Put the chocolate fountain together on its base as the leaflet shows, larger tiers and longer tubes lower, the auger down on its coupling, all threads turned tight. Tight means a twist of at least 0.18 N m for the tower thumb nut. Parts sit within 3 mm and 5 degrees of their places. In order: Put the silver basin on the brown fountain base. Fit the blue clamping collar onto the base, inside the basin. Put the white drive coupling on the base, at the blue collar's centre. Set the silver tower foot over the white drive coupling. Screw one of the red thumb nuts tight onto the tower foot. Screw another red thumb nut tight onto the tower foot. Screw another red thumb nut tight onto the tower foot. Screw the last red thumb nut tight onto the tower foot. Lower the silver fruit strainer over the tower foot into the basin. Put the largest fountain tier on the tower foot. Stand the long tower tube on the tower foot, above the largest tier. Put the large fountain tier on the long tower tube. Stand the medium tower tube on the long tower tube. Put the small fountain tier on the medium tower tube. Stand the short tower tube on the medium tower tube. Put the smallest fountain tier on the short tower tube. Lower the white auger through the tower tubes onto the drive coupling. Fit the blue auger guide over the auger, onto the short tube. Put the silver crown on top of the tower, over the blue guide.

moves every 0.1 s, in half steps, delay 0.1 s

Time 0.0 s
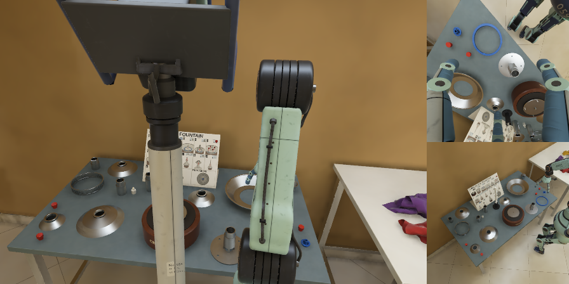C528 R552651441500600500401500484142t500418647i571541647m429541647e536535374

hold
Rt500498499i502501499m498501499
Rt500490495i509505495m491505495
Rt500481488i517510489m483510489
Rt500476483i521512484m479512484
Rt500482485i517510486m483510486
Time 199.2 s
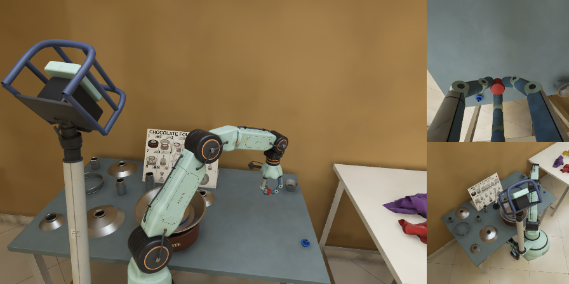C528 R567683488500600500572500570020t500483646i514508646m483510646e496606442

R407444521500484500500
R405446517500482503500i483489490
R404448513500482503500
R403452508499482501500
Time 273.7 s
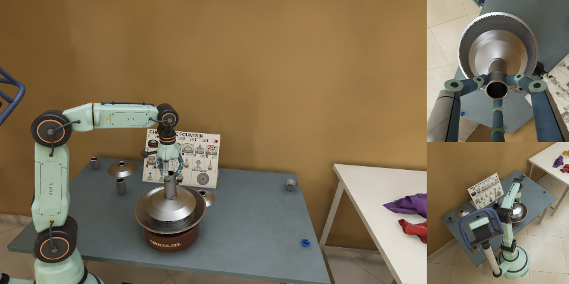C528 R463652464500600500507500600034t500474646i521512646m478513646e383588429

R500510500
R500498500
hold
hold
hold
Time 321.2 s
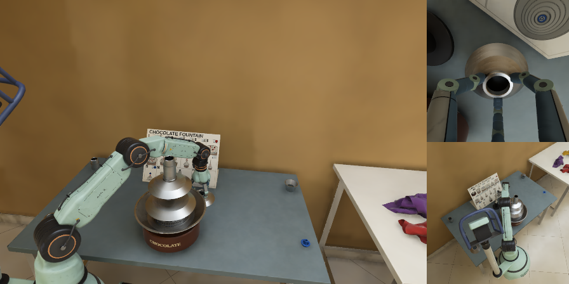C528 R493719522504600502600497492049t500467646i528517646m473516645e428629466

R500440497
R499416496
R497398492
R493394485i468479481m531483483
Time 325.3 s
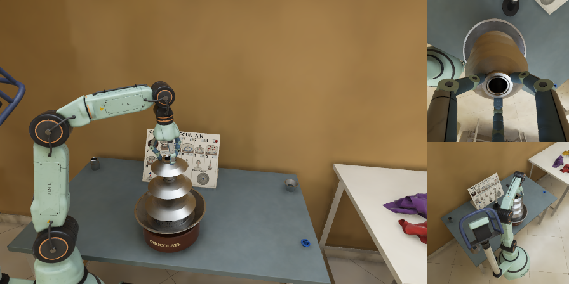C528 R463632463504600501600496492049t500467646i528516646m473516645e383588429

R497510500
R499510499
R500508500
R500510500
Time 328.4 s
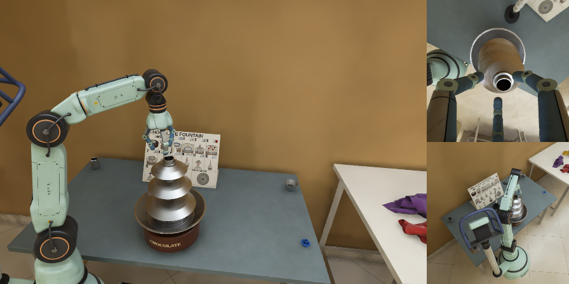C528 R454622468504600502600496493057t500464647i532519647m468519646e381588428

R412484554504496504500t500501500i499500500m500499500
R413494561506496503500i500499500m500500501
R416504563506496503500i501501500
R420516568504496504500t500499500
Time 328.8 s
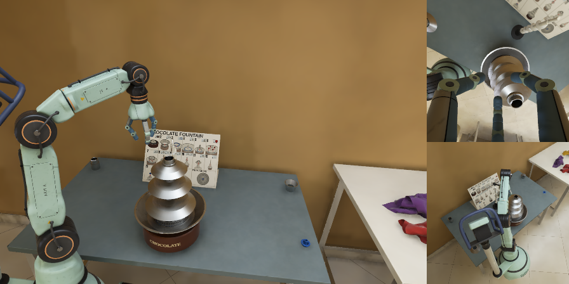C528 R435619481503600505600497496053t500466647i530517646m470518647e373587424

R425524572504496504500
R428532575506496503500
R430538577506496503500
R436544574506496503500
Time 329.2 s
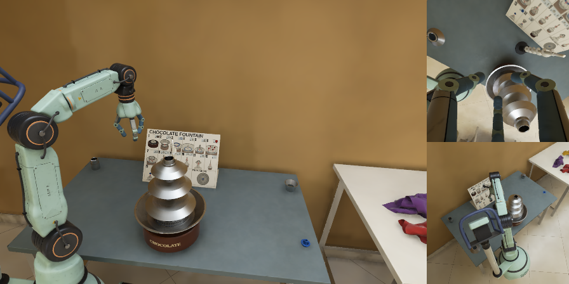C528 R417625498501600507600499499054t500465647i530518646m470518647e375586421

R436548574504496504500
R436552574504496504500
R439554574506496503500
R440554573
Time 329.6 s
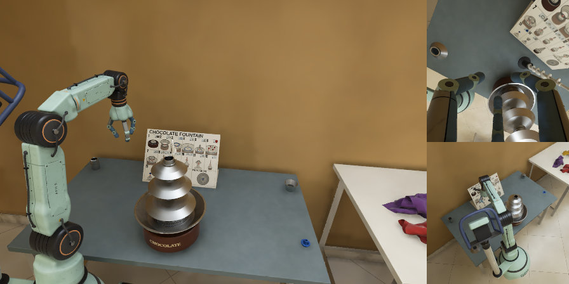C528 R405635512500600509600500502054t500465647i530518646m470518647e378587424

R442556572504498501500
R439560572504498504500
R439560569504496504500
R439560569
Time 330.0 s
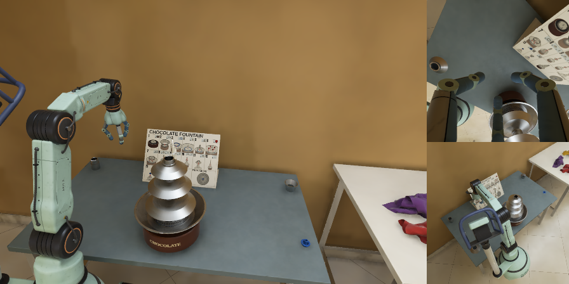C528 R392646527499599511600501503054t500465647i530518646m470518647e380589432

R437560567504498501500
R436562566504498501500
R437560562
R436560563503498503500
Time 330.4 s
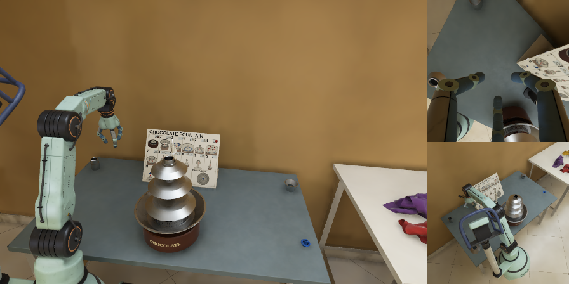C528 R378659541498599512600501505054t500465647i530518646m470518647e379594444

R436562563503496503500
R436562560
R433564560504498501500
R432564559
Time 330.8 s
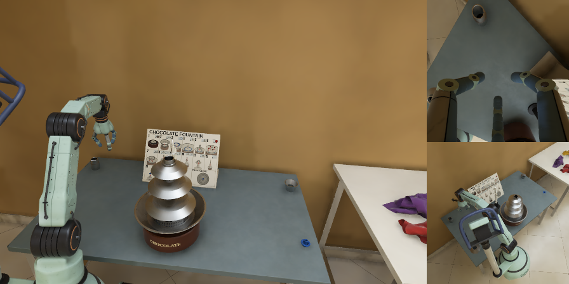C528 R364672554497599513600502507054t500465647i530518646m470518647e376601458

R433562558504498501500
R433564558
R433562558
R433562558504498501500
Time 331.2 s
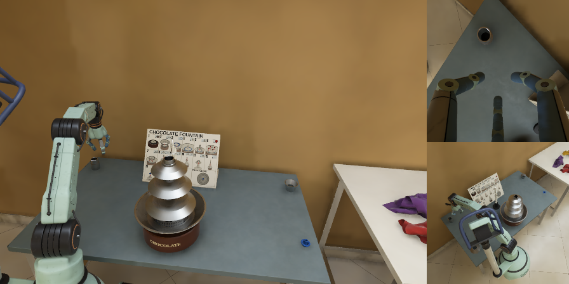C528 R349685566497599514600502508054t500465647i530518646m470518647e369612471

R433562558
R440558553
R446552547501498501500
R461536535
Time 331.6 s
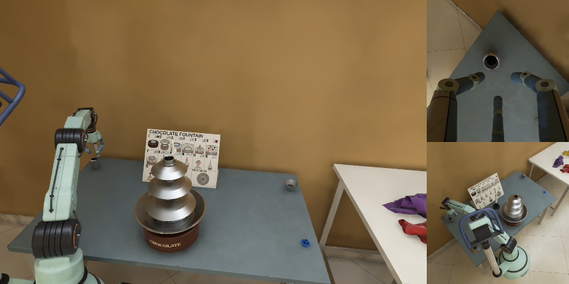C528 R335698578496599515600502509054t500465647i530518646m470518647e361628483

R478522520
R489510509
hold
hold
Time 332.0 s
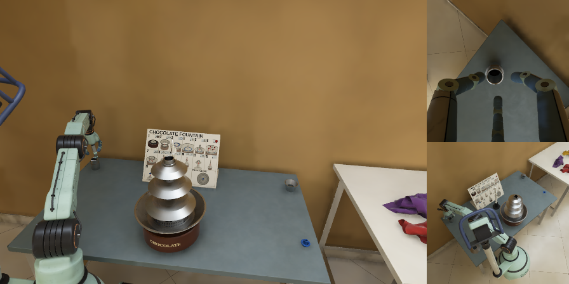C528 R330702582496599516600503509054t500465647i530518646m470518647e357639488

hold
R499506501
R496514501503500500500
R494528500
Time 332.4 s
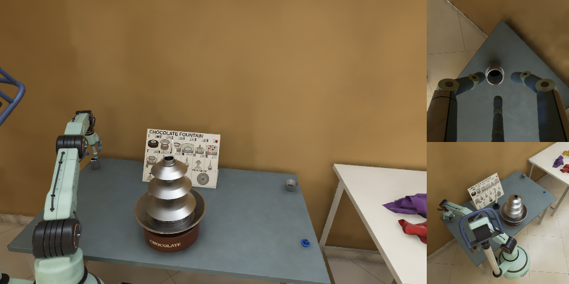C528 R330703582496599516600503509054t500465647i530518646m470518647e357639488

R493538499
R496544501
R499542501t500505500i496498500m505497499
R500532500
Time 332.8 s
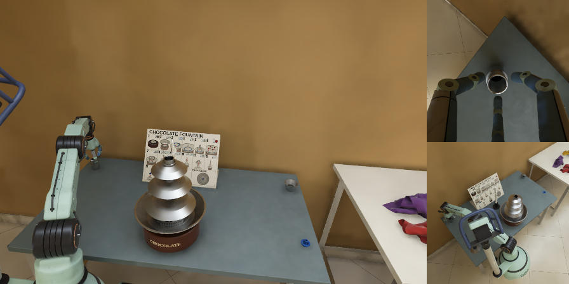C528 R329711582496598517600503509054t500465647i530518646m470518647e357639488

R500520500t500505500m505497500
Rt500505500i496498500m504497500
R500502500t500505500i497498500m504497500
Rt500505500i497497500m499500500
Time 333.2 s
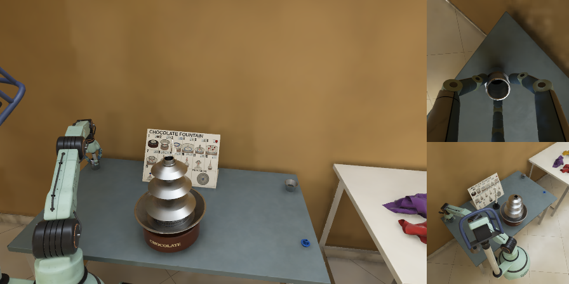C528 R329715582496598517600503509042t500472647i525515646m475514647e357640489

Rt500500499i497497501
Rt500502499i499499500m502498499
Rt500512496i487493495m516491494
Rt500520492i478488488m525486488
Rt500522491i475486486m525485487
R499500501501498501500t500522490i475485485m527483484
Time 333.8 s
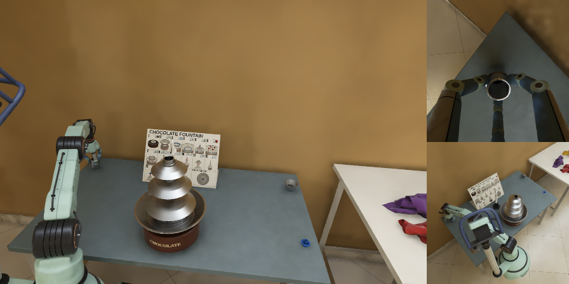C528 R329715582496598517600503509036t500475646i522513646m477514646e357640489

R500490500t500523488i473484483m530481481
R504474499t500524488i472482482m532480479
R517450488t500525487i472482482m533480478
R532432475
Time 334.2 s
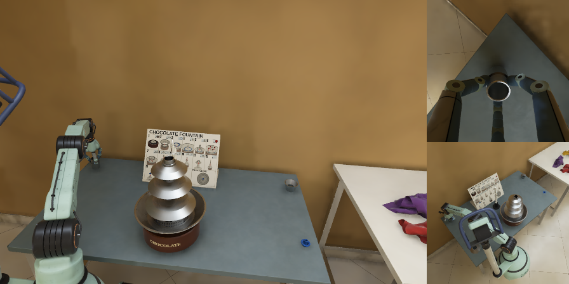C528 R329712582495598517599503510035t500476646i520514645m476514647e357639488

R550426460m534481478
R564428448499500499500
R570434445
R570434445
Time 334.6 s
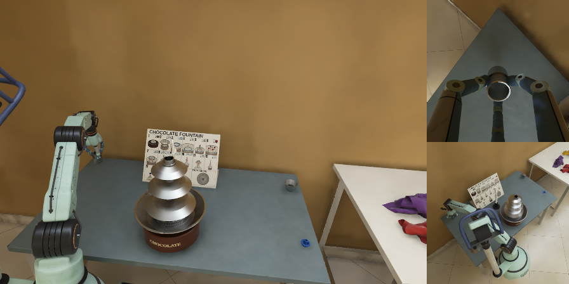C528 R339698574495598518599503510035t500476646i520514645m476514647e364623479

R573432445
R571432444
R570434445
R569434447
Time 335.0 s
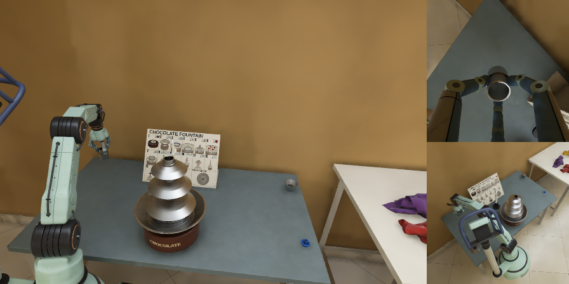C528 R355683562495598518599503510035t500477646i520514645m476514647e372607466

R570432445
R568434444
R568434444496500499500
R566434441
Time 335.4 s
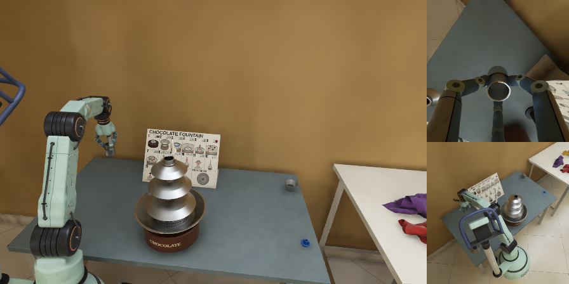C528 R370669550495598518599503510035t500477646i520514645m476514647e378598452

R567434440
R567434437
R566434438
R563436438
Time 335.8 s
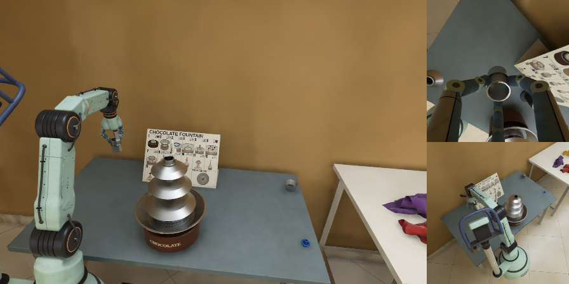C528 R384655537495598517599503510035t500477646i520514645m476514647e380592440

R563434435
R560434433m534480477
R560436433496502499500
R560438433
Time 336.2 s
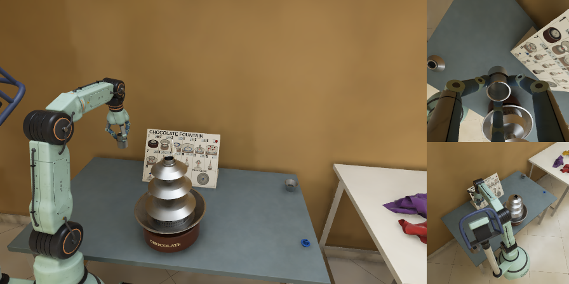C528 R398641523495598517599503510035t500477646i520514645m476514647e379588429

R563438430
R564438428
R563444430
R564446431497500497500
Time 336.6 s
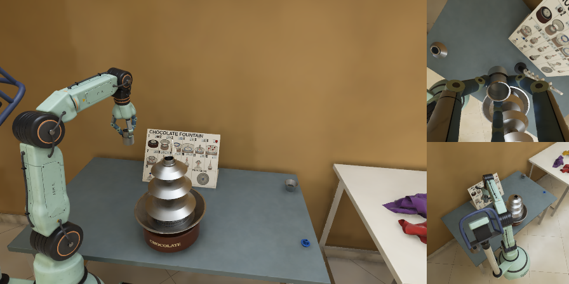C528 R411628508495599516599503510035t500476646i520514645m476514647e376587422

R567448428
R568452427496500499500
R574458427t499524488i473481482m535481476
R577466430
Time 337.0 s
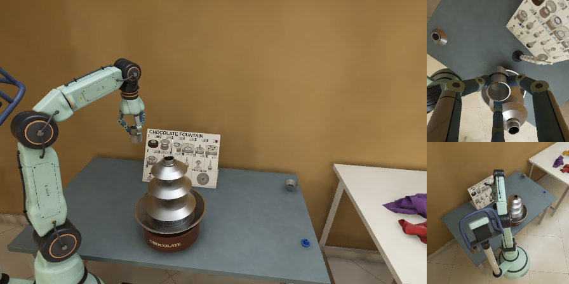C528 R425617492496599515599503510035t500476646i520514645m476514647e374587422

R584476431496500499500
R588486432
R590498436
R591504438
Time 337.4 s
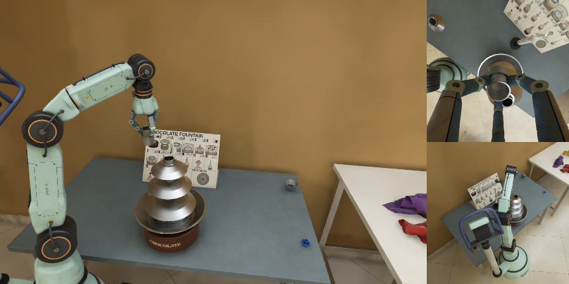C528 R442611478496599514599502510035t500476646i521513645m477514647e379588427

R587512445496500499500
R576520454
R548524471
R521524487
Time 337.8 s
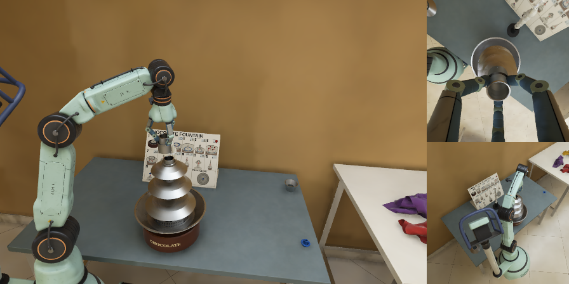C528 R462614465496599513599503510035t500476646i521513645m477514647e390589430

R506516497
R503506500
hold
Rt499524488i472482483m534479476
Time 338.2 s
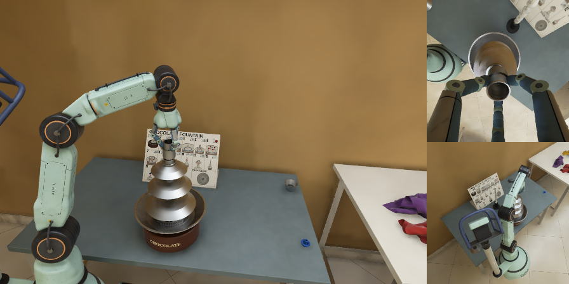C528 R463617464497599513599502510035t500476646i521513645m477514647e390589430

hold
R499500496
R497504494499500499500
R499506496
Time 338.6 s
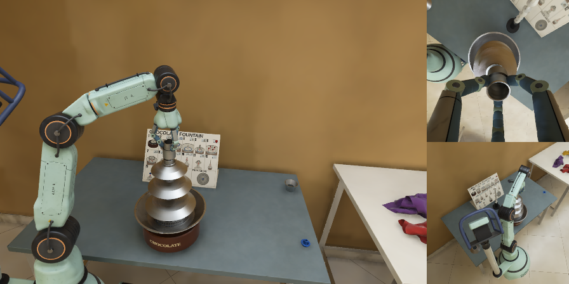C528 R463617464497599512599502510035t500476646i521513645m477514647e390589430

R499508499
R500510500
R500510500
R500510500
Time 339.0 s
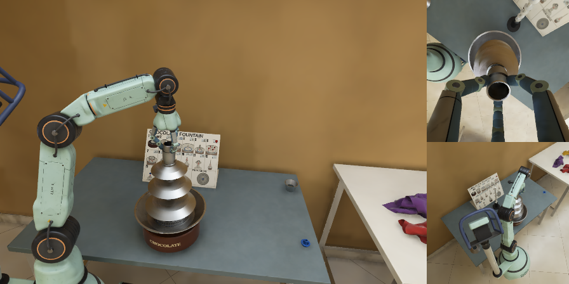C528 R463619463497599512600502510035t500476646i521513645m477514647e388589429

R500510500
R500510500
R500510500
R500510500
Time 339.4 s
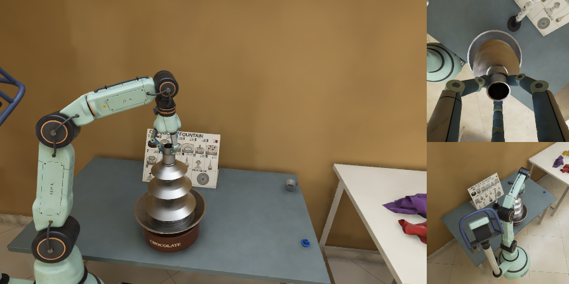C528 R463622463497599512600502510035t500476646i521513645m477514647e387589429

R500500500
Rt499524488i472483483m534479475
hold
hold
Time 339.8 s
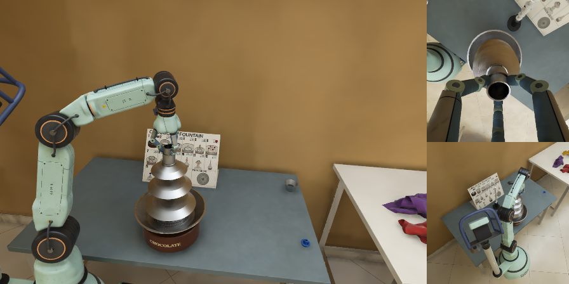C528 R463622463497599512600501510035t500476646i521513645m477514646e387589429

Rt499524489m535479475
Rt499524488
Rt499523489i474484485m533480477
Rt499511495i487492494m518489491
Rt500499500i500500501m499500500
Rt500498500i502501500m498501500
Rt500496500i503502500m496503500
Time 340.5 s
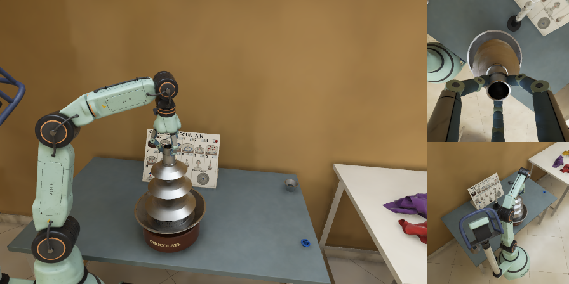C528 R463622463497599512600501510036t500475646i522514646m477514646e387589429

Rt500494500i505503500m495503500
Rt500493500i506503500m496502500
Rt500496500i504501500
Ri502500500m499500500
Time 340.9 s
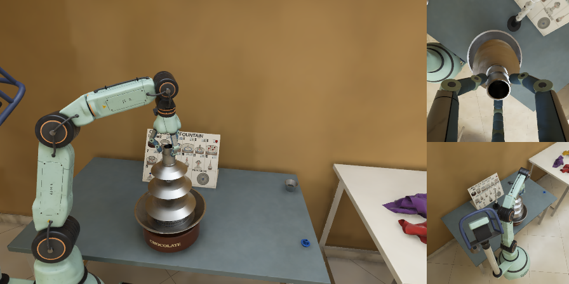C528 R463622463497599512600502510048t500468646i527517646m472517647e387589429

hold
hold
R500486500t500493500i506503500m494503500
R500470500
R500444500
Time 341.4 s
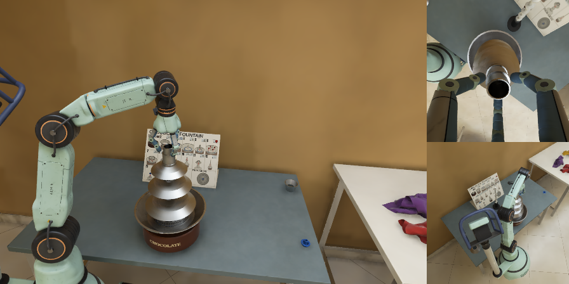C528 R463621463497599512600502510053t500466646i530517646m470518647e387589429

R493428507
R466446529500496500500
R437476550500492500500
R419500563499488499500i500500501
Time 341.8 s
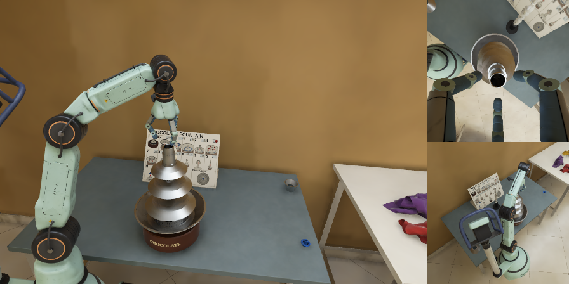C528 R460609466497599512599501511064t500460646i535520646m465520647e391590430

R416516566499488499500
R416524566500488500500
R417524565500488500500
R416524566500488500500
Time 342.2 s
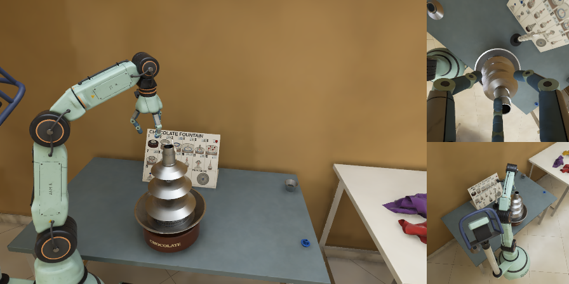C528 R442611480498599510598500519064t500460646i535520647m465520647e380588428

R416524566500490500500
R416524566500490500500
R416524569501488499500
R418524568500488500500
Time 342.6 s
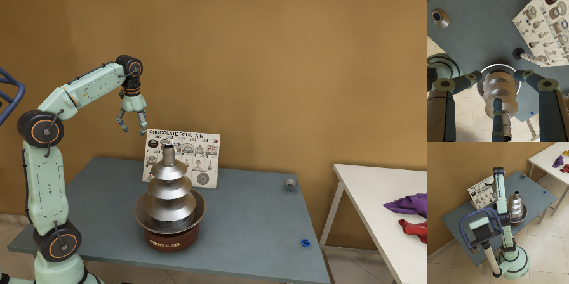C528 R424616494498600508596500527064t500460646i535520647m465520647e376587424

R416524566500488500500
R416526569501488501500
R416526569501488501500
R416526569500488500500
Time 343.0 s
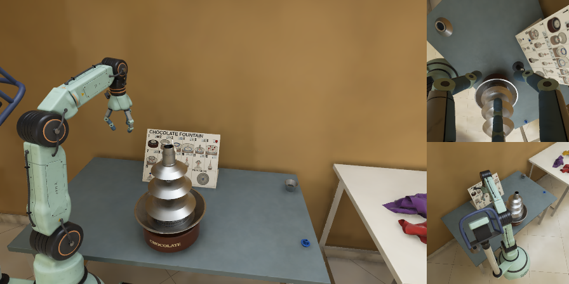C528 R405621508499600507593498536064t500460646i535520647m465520647e378587426

R418524568500488500500
R422524563499490501500
R430522558500492503500
R450516543501494501500
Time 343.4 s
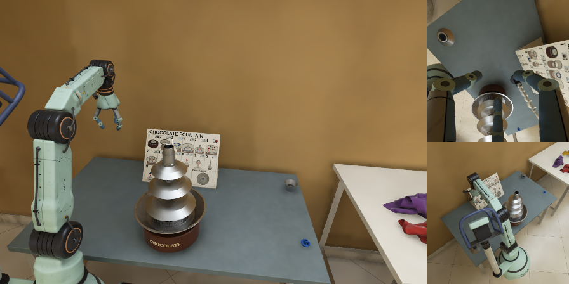C528 R388626522499600506590498544064t500460646i535520647m465520647e380590435

R468510527501494501500
R486504512
R496502504
hold
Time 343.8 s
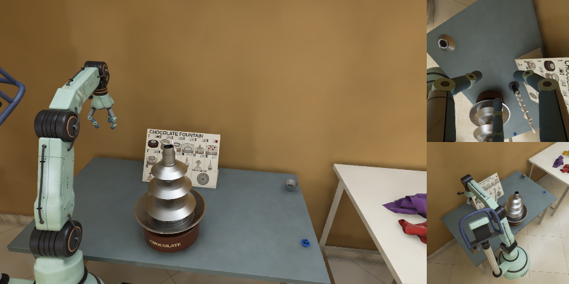C528 R380629528499600506588498547064t500460646i535520647m465520647e379592441

hold
B500499500
B499497500
B498493500
B497489500
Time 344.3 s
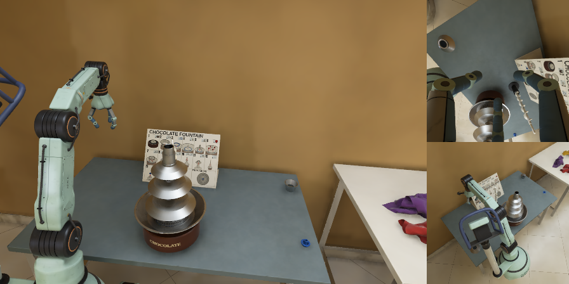C528 R380629528498600506588499547064t500460646i535520647m465520647e380592441

B496484500
B495481500
B494478500
B494475500
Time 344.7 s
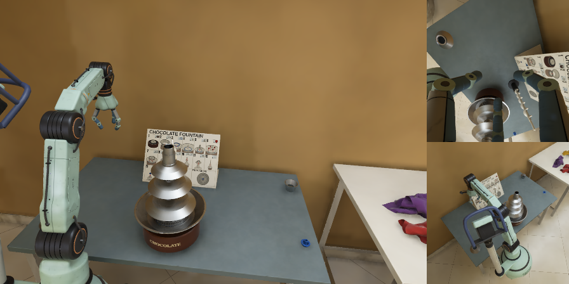C528 R386629526498600506588499547064t500460646i535520647m465520647e386592439

B493472500
B492470500
B491468500
B491466500
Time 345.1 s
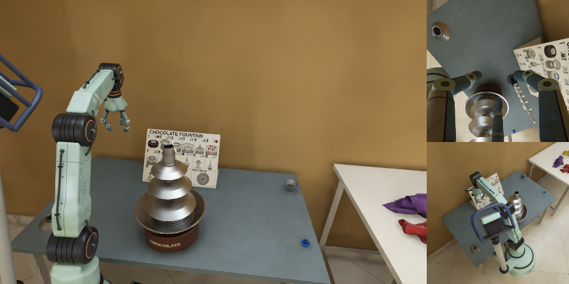C528 R400629521498600506588499547064t500460646i535520647m465520647e401592433

B491464500
B491462500
B490461499
B490461499
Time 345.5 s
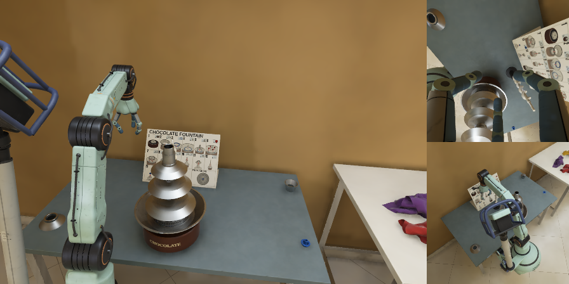C528 R413629516498600506588499547064t500460646i535520647m465520647e412592429

B490461500
B490462500
B490463500
B490464500
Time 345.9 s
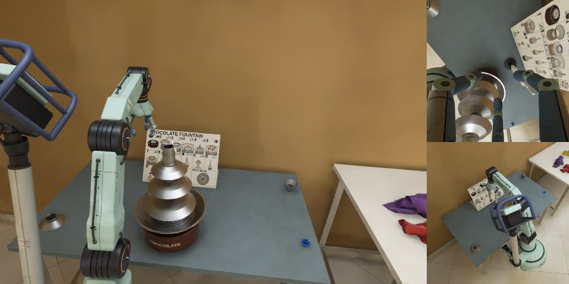C528 R430629510498600506588499547064t500460646i535520647m465520647e429592423

B491465500
B492467500
B492469500
B493472500
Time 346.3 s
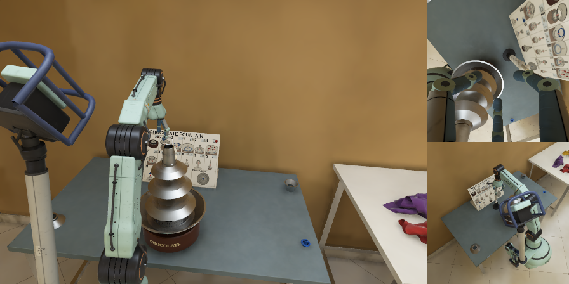C528 R444629505498600506588499547064t500460646i535520647m465520647e444592418

B493475500
B494478500
B495482500
B496485500
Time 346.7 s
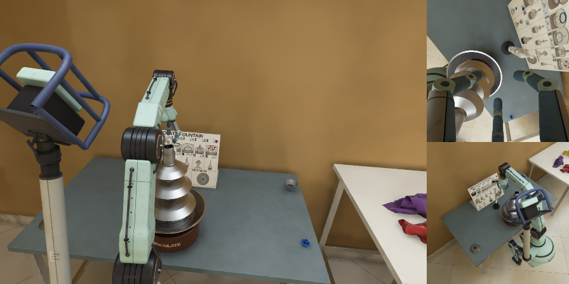C528 R456629500498600506588499547064t500460646i535520647m465520647e456592413

B497489500
B498492500
hold
hold
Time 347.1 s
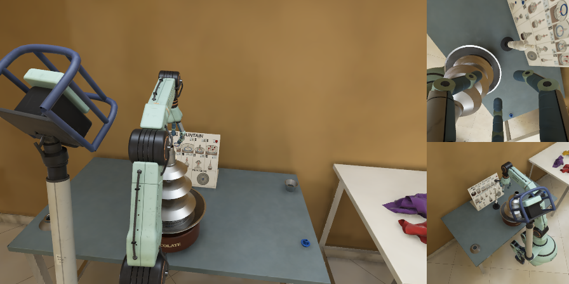C528 R460629499498600506588499547064t500460646i535520647m465520647e459592412

hold
hold
R501494499e500494500
R500484497e500484497
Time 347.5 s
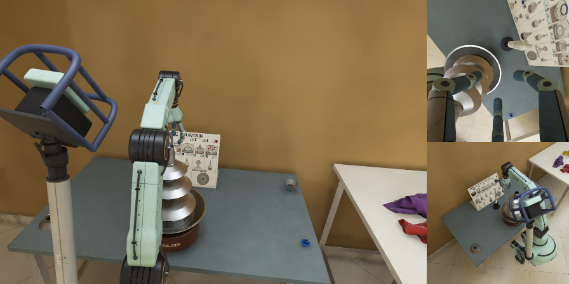C528 R460629499498600506588499547064t500460646i535520647m465520647e459592412

R499474499e500474497
R500464500e499464499
R500458500e499458499
R500452500e500458500
